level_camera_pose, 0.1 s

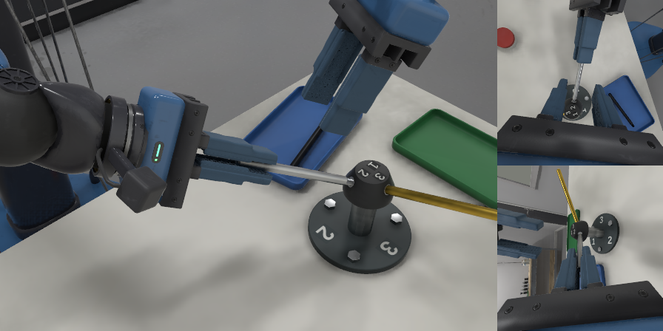R 10 360 373, 88 42 20, -27 81 -52, 9. L 75 303 394, -40 91 -14, -24 4 97, 40. Camera 498, 0 70 72, 100 0 0
R502590343588542520473581448009 L519576348460591486476504597040

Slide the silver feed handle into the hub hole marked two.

R503590343588542520466588465024
